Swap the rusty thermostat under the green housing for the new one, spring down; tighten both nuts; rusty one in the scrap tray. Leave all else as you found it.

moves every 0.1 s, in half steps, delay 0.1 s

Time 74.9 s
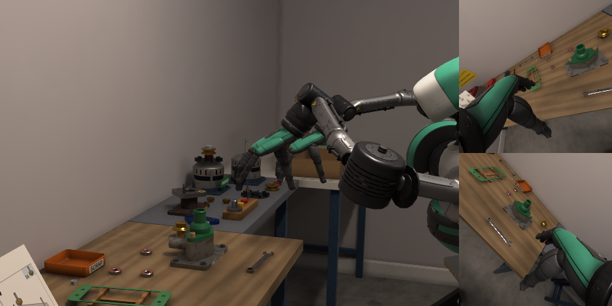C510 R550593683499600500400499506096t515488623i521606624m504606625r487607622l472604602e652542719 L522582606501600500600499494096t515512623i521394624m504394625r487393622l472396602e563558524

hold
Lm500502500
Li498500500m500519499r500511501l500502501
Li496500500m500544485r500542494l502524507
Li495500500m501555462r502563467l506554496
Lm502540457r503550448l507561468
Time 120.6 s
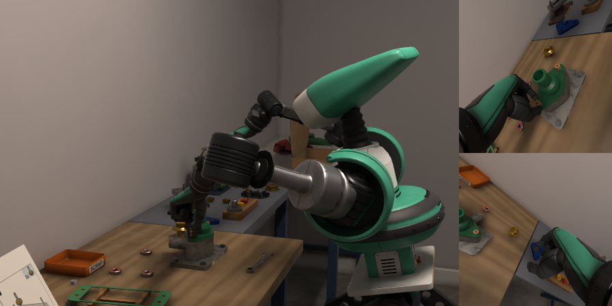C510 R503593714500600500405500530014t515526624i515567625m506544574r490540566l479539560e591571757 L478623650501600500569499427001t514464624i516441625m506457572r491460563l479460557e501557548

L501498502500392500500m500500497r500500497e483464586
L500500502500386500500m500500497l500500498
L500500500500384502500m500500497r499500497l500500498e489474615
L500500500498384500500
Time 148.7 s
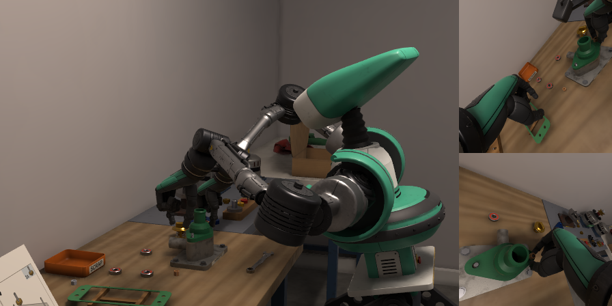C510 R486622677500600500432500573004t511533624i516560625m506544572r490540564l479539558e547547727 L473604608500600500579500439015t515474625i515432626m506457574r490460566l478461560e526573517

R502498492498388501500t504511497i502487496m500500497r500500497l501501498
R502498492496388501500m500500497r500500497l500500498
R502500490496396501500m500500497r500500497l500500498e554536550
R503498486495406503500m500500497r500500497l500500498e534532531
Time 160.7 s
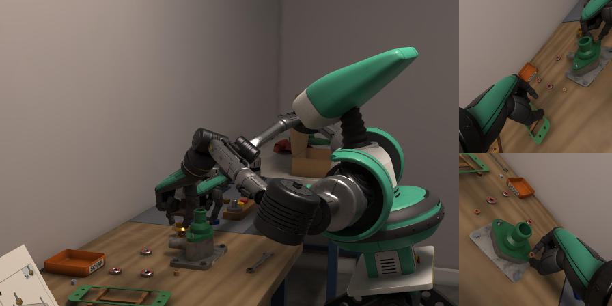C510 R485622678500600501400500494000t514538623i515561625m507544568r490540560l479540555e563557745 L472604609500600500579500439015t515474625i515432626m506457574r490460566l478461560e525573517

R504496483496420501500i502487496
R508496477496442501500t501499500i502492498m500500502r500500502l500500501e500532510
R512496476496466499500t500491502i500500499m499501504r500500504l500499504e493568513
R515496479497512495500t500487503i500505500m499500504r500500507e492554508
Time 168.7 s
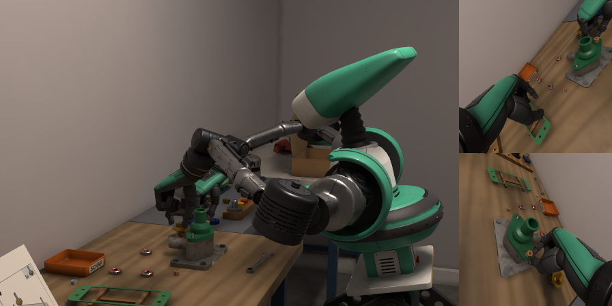C510 R484622679500600501416500446000t515542622i515560625m507544563r490541557l478541551e566564749 L472604609500600500579500439015t515474625i515432626m506457574r490460566l478461560e525573517

R518496478499500498500t500489502i500503500m499499506r500499507l501498507e492566508
R509500496499552498500t505492502i499505501l500499504e497532503
R504502501500588498500t504496501m500500502r500500502l500500503e486484490
R500504500500602498500t501499500m500500502r500500502l500500502
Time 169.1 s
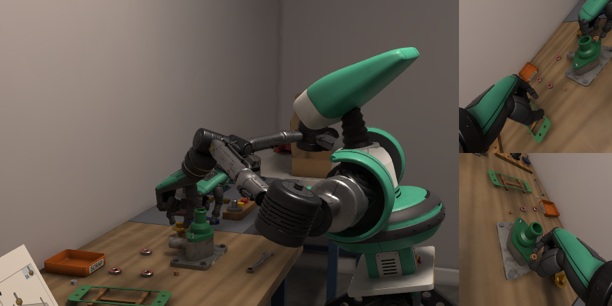C510 R486622676500600500409500459008t515530624i515563625m506543570r490540564l478539558e565573751 L473604608500600500579500439015t515474625i515432626m506457574r490460566l478461560e526573517

R498502501502608499500m500500502
R500502502502612499500m500500502e428468448
R500502502503616497500m500500502
R500502502503616497500
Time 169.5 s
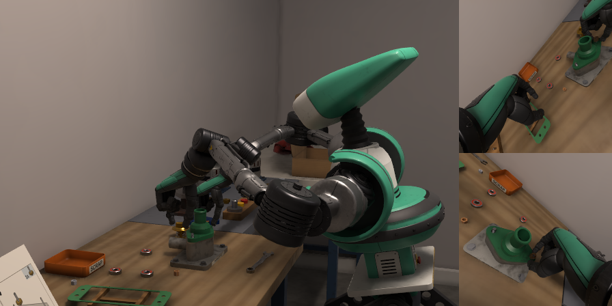C510 R486622676500600499406500535008t516530624i515563625m506543573r490540566l478539559e556567744 L472604608500600500579500439015t515474625i515432626m506457574r490460566l478461560e525573517

R500500500503616497500m500501501e423476418
R502500500503616497500m500501501e437444404
R502500500505608497500t500502500i501496500e458428403
R502498500505580497500t500504500i500495500e473444424
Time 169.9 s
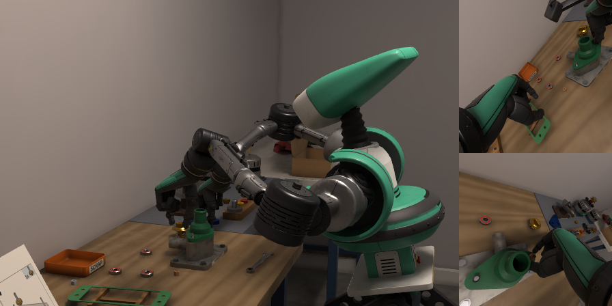C510 R485622677499600499463501593008t515530624i515563626m506544574r490540566l478539559e541560727 L472604609500600500579500439015t515474625i515432626m506457574r490460566l478461560e525573517

R500498500502538499500i500495500e491468461
R500500502500472500500t501504500i500497500
R501502502498416500500t501502500i501496499e540482547
R504500501498388500500t501506498i502492497m500500498r500500498l501500499e555496571
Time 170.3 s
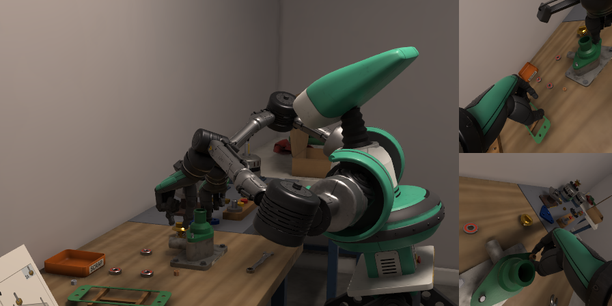C510 R485622676499600500470500596004t515533624i515560626m506544574r490540566l478539559e539552719 L472604608500600500579500439015t515474625i515432626m506457574r490460566l478461560e525573517

R504500499500384500500t500510497i502488496m500500497r500500497l501500497
R502498499500384502500m500500497
R501498496498384501500t499509497i502487495m500500497r500500497l501500497
R503496497498384501500m500500497r500500497
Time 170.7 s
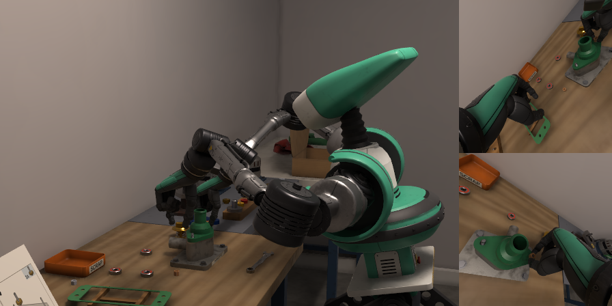C510 R485622677501600500410501543002t516535624i516559626m506544571r490540563l479539557e551552735 L472604609500600500579500439015t515474625i515432626m506457574r490460566l478461560e525573517

R503496495497388503500t500510497m500500497l500500498e566536557
R502496492497396503500m500500497r500500497l500500498
R503496486495404503500m500500497l500500498
R506494483495418503500t500505498i502486495
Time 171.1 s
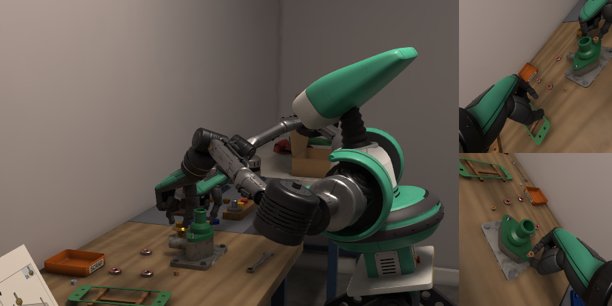C510 R485622679501600501405501469000t516539623i515561626m506544568r490540560l479539554e565560747 L472604609500600500579500439015t515474625i515432626m506457574r490460566l478461560e525573517

R510494478496444501500t500499500i501492497m500500502r500500502l500500502
R513494472498464501500t500491502i500500499m500500502r499501505l500501504e492554508
R516494475498476500500t500489503i500504500m500498505l500500505e493580513
R517496481i500505500m500498504r500500504e494560507
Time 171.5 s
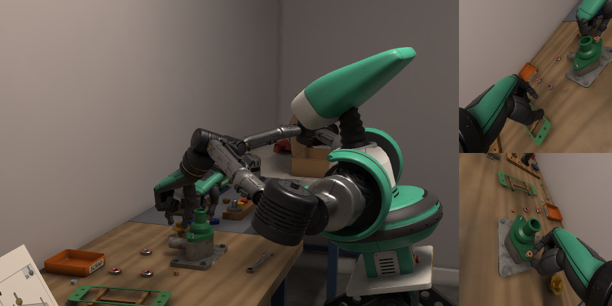C510 R485622677500600500422500438002t514535623i516559625m507544568r490540562l479540556e566567750 L472604609500600500579500439015t515474625i515432626m506457574r490460566l478461560e525573517

Rt501497501m500499504r500500502l500499502
Ri499501500r500500502
Rm500501502l500500501
hold
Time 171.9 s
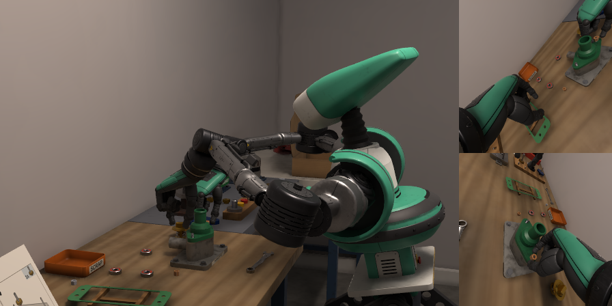C510 R486622676500600500424500435008t515530625i515563625m507543573r490540565l478539559e565575751 L472604608500600500579500439015t515474625i515432626m506457574r490460566l478461560e526573517

Rt500501499
hold
R500498500e498510500
hold
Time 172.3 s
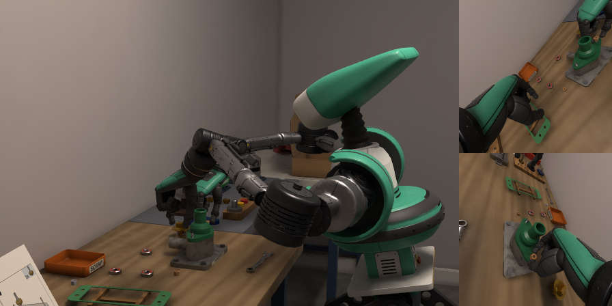C510 R486622676500600500424500435007t515531624i515563625m507543574r490541566l478539559e565575751 L472604608500600500579500439015t515474625i515432626m506457574r490460566l478461560e525573517

hold
hold
R500498498500512500500
R500500500500532500500
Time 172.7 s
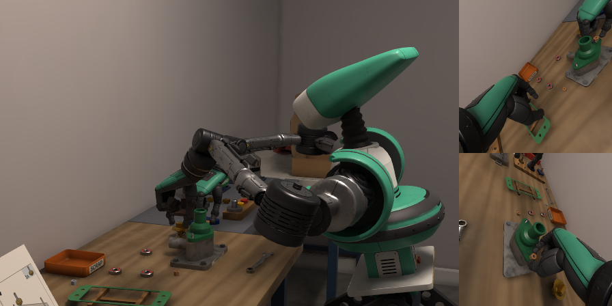C510 R486622676500600500423500436007t515531624i515563625m507543574r490541566l478539559e565576751 L472604608500600500579500439015t515474625i515432626m506457574r490460566l478461560e525573517

R502502500502560499500
R502502500502584499500
R502500499502598500500
R500500500502608499500
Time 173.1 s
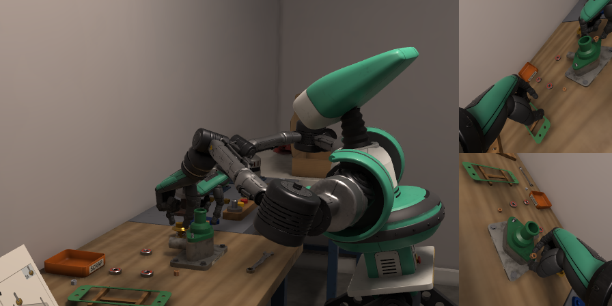C510 R486622676501600500402501479008t515531624i515563625m507543574r490541566l478539560e564574750 L472604608500600500579500439015t515474625i515432626m506457574r490460566l478461560e525573517

R500500502502612499500
R500500502502614499500
R500500500502614499500
R500500498502612499500e428456417
